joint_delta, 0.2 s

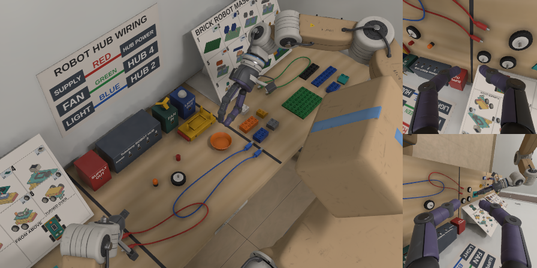R joints 107 24 -104 73 -36 60 67, 433 -32 295, -29 79 -54, -10 54 84, 30, tips 0 -24 146, 0 23 147. L joints 52 66 -38 120 -79 -17 56, 431 336 134, 48 -24 -84, -16 92 -35, 30, tips 0 24 146, 0 -23 147. Torso joints 487. Base. Camera -103 461 1152, 49 -38 -78, -62 -79 -1

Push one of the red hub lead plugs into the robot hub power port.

R495520513545527432471500i500500500 L652459345450443530700501t500500500i500500500 T501 B500500500
